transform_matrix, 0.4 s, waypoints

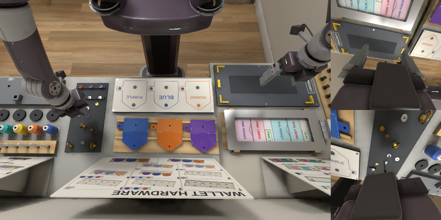R 457 -273 68, -1 1 -100, 48 -88 -1, 9. L 379 411 177, 0 0 -100, 0 -100 0, 94. Base. Camera 654 41 682, -32 -1 -95, -1 100 0
right matrix: 0.879 0.477 -0.007 0.457 0.477 -0.879 0.009 -0.273 -0.002 -0.011 -1.000 0.068; gripper: 0.009
left matrix: 1.000 0.000 -0.002 0.379 0.000 -1.000 -0.002 0.411 -0.002 0.002 -1.000 0.177; gripper: 0.094
base: 0.000 0.000 0.000

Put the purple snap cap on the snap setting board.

right matrix: 0.905 0.426 0.001 0.463 0.426 -0.905 0.001 -0.281 0.001 -0.001 -1.000 0.059
left matrix: 1.000 0.000 -0.001 0.378 0.000 -1.000 -0.001 0.412 -0.001 0.001 -1.000 0.177
base: 0.000 0.001 0.000
